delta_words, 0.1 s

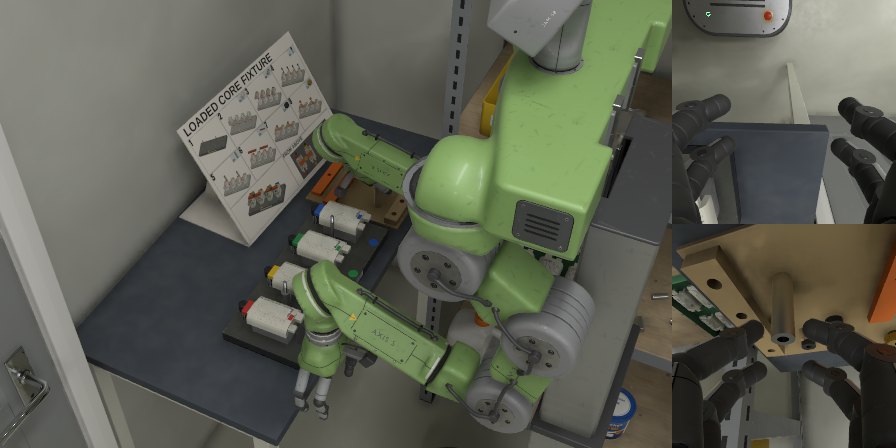R 77 1285 1442, 38 82 42, -75 0 67, 28, tips 19 -22 147, 18 22 147, -18 22 147, -18 -22 147. L -39 1252 870, 0 100 -1, -45 0 -90, 80, tips 19 48 146, 18 -48 146, -18 -48 146, -18 48 147. Base. Camera 1355, -1 70 71, 100 2 0

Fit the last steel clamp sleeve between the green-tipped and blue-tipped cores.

R down 3 tipaway 0 close 10t500505500i500494500m500495500r500505500 L open 1t500500500i500499500m500499500r500500500 B500500500
